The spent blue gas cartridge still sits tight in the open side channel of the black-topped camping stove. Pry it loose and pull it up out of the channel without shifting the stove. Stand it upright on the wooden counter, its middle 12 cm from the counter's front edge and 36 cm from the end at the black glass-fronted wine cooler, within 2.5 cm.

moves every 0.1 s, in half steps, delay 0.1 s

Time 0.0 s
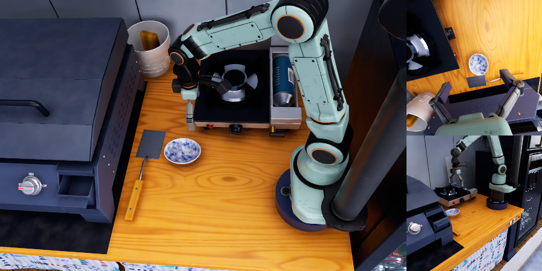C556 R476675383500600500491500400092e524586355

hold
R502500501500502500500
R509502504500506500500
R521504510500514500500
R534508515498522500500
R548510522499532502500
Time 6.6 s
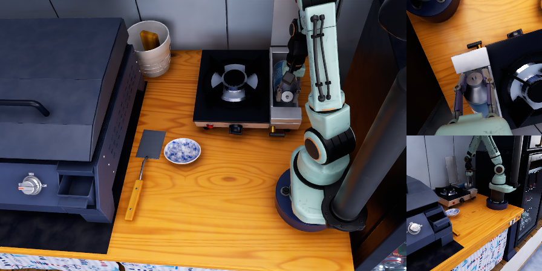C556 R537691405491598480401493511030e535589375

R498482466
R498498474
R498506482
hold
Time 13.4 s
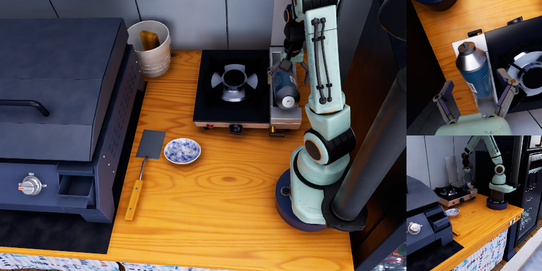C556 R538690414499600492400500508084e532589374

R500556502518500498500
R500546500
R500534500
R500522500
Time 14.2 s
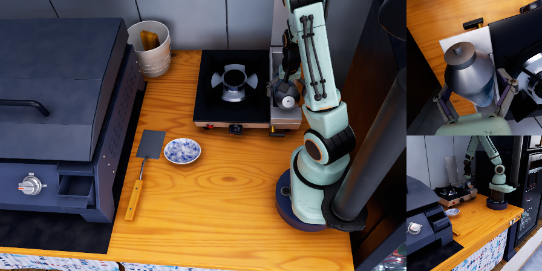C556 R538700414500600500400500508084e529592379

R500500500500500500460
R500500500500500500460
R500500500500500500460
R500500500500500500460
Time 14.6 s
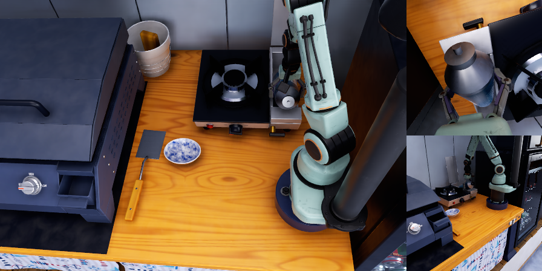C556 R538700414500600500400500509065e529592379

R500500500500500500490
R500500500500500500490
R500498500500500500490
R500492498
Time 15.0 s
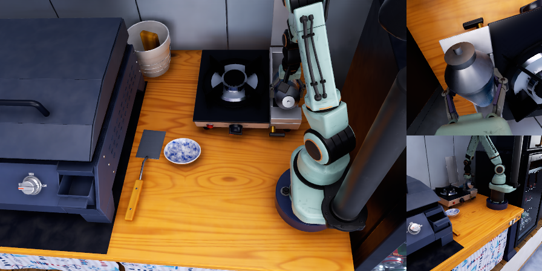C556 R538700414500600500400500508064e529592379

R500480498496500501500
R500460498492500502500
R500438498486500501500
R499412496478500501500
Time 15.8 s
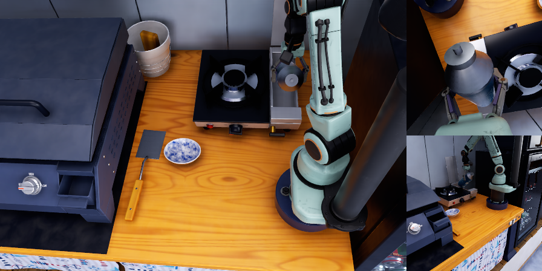C556 R537678412497597477400499509064e535587371

R501424496471500501500
R501448498480500501500
R501466498486500501500
R502482500
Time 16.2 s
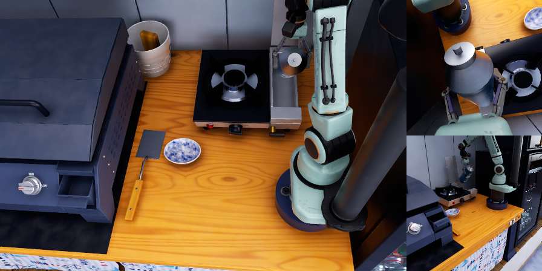C556 R538668412497593464400500509064e538587372

hold
hold
R500498500
hold
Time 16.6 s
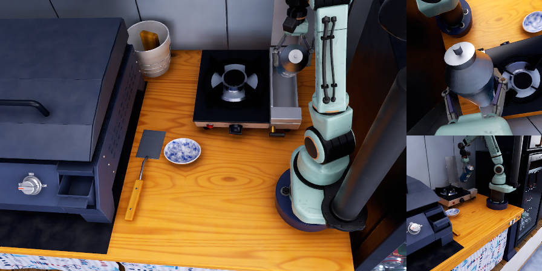C556 R538667412497593463400500509064e538588373

hold
R495498497500498500500
R489496490498496499500
R477496479491494498500
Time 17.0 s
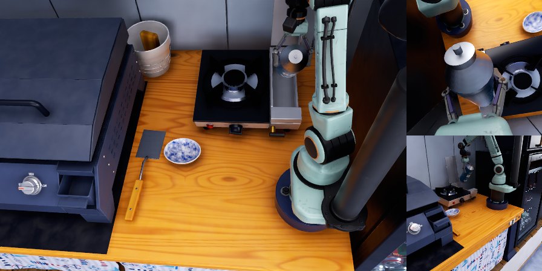C556 R537667411497593462400500508064e538587372

R463494466487490497500
R444492447481486496500
R428490431476480495500
R415490417470478497500
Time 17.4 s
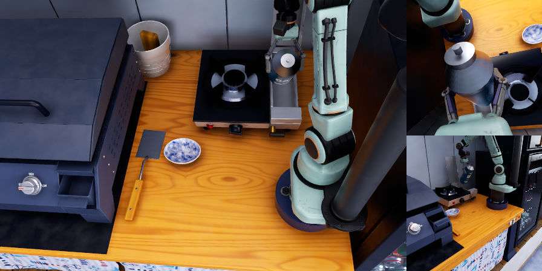C556 R529666404502589454400503501064e537587371

R407490411468476495500
R404494407468476495500
R403496404468476495500
R407502401468476495500
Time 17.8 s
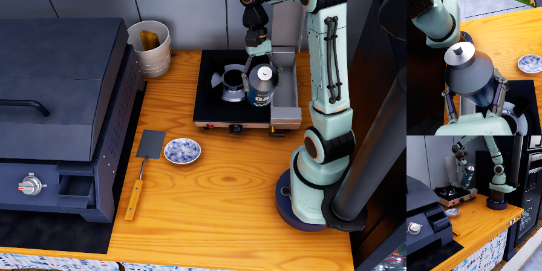C556 R514665389512579440401505486064e535589374

R410508398470478495500
R418518394470478497500
R422526389472480496500
R430536387474482496500
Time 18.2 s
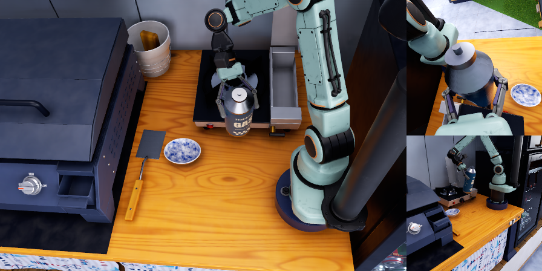C556 R500667372523568430404504473064e530593381

R438542385476482495500
R444548384477484497500
R450552382479484497500
R452558384481486498500
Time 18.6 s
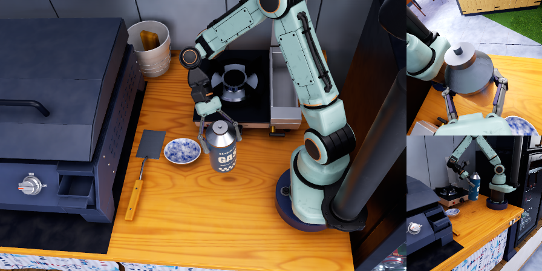C556 R490675353532557424407502463064e518600384

R455562387483488498500
R461566402487492499500
R469570421
R479570447
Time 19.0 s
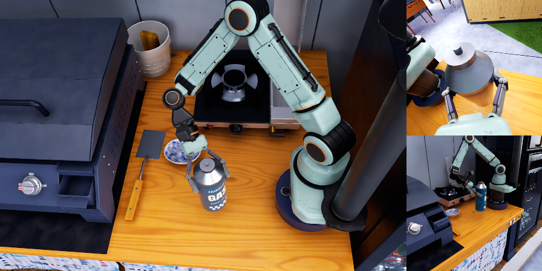C556 R484685336537550422410500457064e504609384

R488568468
R492556485500500500500
R497542495
R498526500
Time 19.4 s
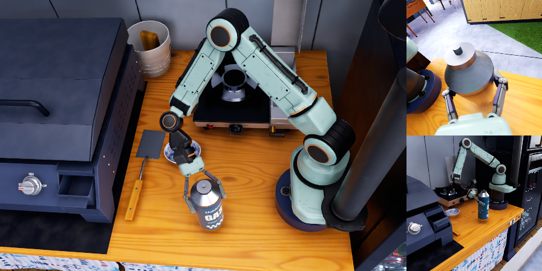C556 R482696332538550422410500457064e497615383

R500514500
hold
hold
hold
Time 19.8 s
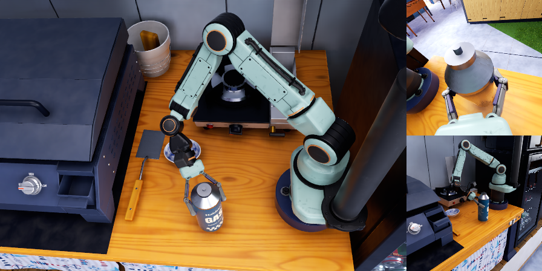C556 R482697332537550422410500457064e496617383

hold
R500502500
R500506500
R500510500
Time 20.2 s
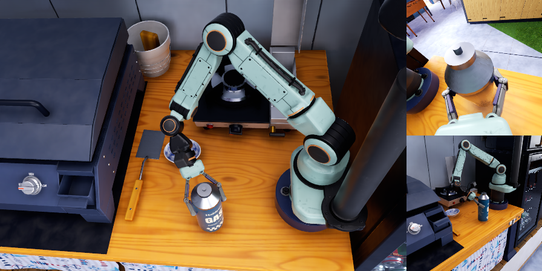C556 R482698332537550422410500457064e496617383

R500510500
R500498500
hold
hold
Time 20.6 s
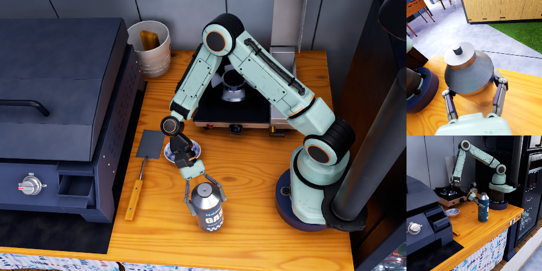C556 R482698332537550422410500457064e496617383

hold
hold
hold
R500500500500500500528
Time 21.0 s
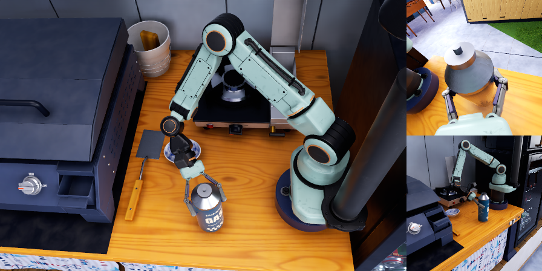C556 R482698332537550422410500457064e496617383

hold
hold
hold
hold
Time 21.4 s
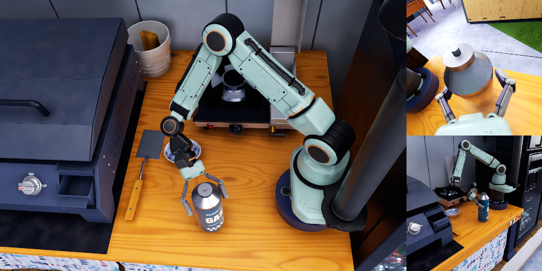C556 R482698332537550422410500457092e496617383

hold
R499498502
R496494509
R490488521
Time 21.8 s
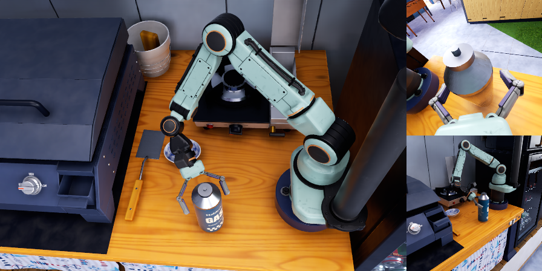C556 R482697332538550422410500457092e496617383

R482478537
R475464551
R468448565
R467436569
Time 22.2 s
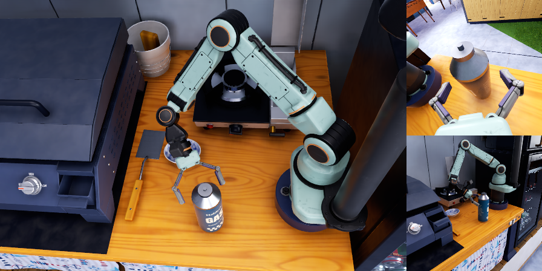C556 R478692339537550422410500457092e500616386

R470436567
R475444553
R482458539
R489472523
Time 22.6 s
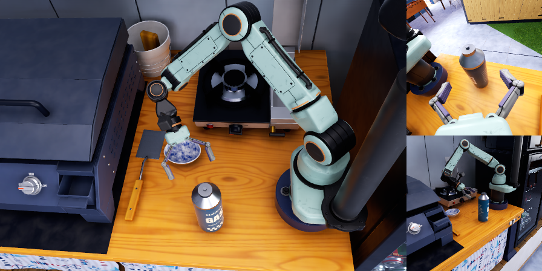C556 R474683349537550422410500457092e505617392

R495486512
R497494505
hold
hold
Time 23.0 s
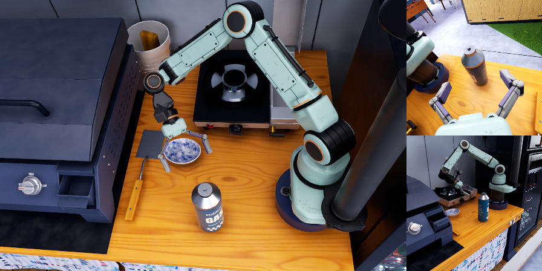C556 R473681351537550422410500457092e506618394

hold
hold
hold
hold
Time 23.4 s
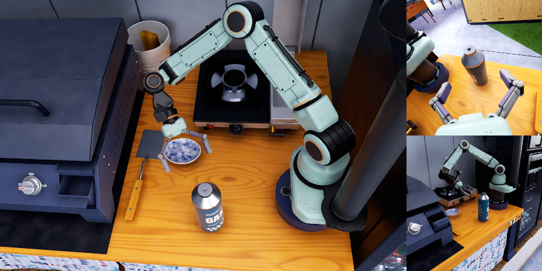C556 R473681351537550422410500457092e506618394

hold
hold
hold
hold
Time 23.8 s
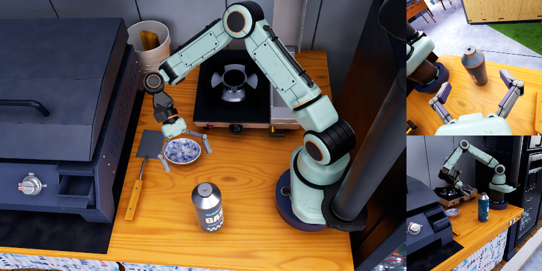C556 R473681350537550422410500457092e506618394

hold
hold
hold
hold
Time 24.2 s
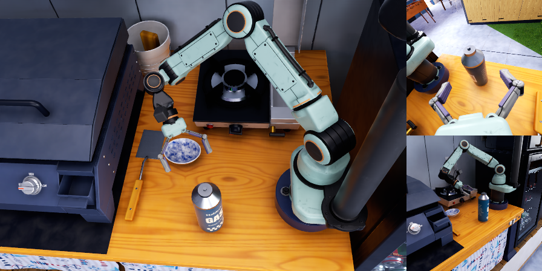C556 R473681350537550422410500457092e506618394

hold
hold
hold
hold
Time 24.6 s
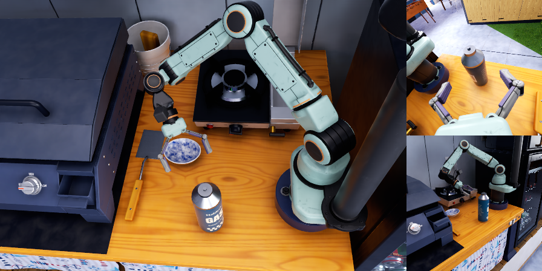C556 R473681350537550422410500457092e506618394

done
